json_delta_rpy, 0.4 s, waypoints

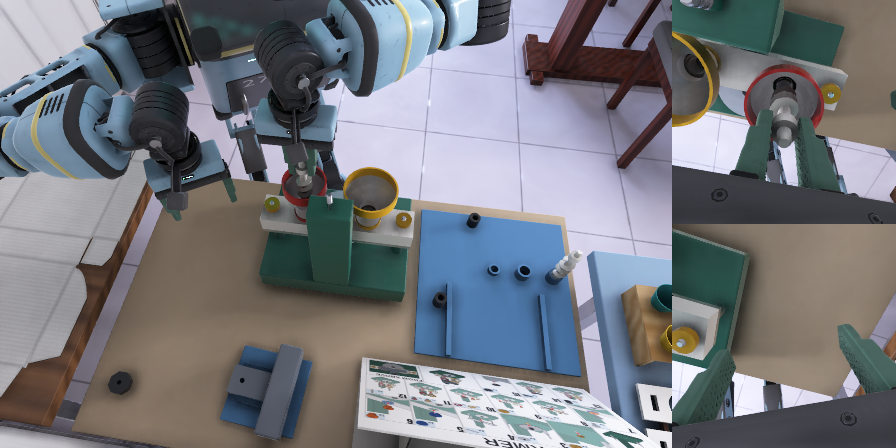R 387 -243 241, 0 1 -100, 0 -100 -1, 88. L 429 -71 309, 0 0 -100, -50 -86 0, 21. Base. Camera 859 -180 871, -47 18 -86, 38 93 -1

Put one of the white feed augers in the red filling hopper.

{"left": {"position": {"x": 0.1, "y": 0.1, "z": -10.8}, "grip": 0.00}, "base": {"forward": 0.0, "left": 0.1, "turn_left": 0.0}}
